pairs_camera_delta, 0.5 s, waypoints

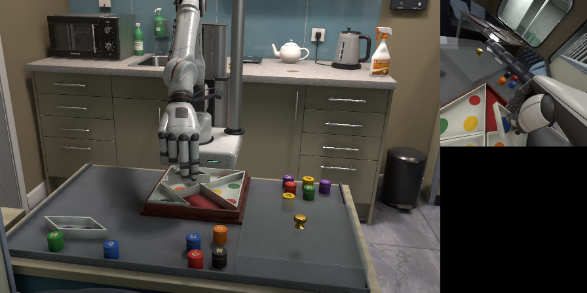R -85 73 1144, -1 97 24, 7 24 -97, 0, tips 21 57 176, 33 77 178, 8 76 177, -14 60 80, -31 60 72. Base. Camera 1363, 2 -93 -36

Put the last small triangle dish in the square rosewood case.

position x=+13 y=+6 z=-3 rotation rx=-2.8 ry=+6.5 rz=+2.3 thumb thumb_x=+3 thumb_y=+29 thumb_z=-12 index index_x=-3 index_y=-13 index_z=-5 middle middle_x=-1 middle_y=-13 middle_z=-6 ring ring_x=+0 ring_y=+0 ring_z=+0 little little_x=+1 little_y=+0 little_z=+0 | base forward=+0 left=+0 turn_left=+0.0
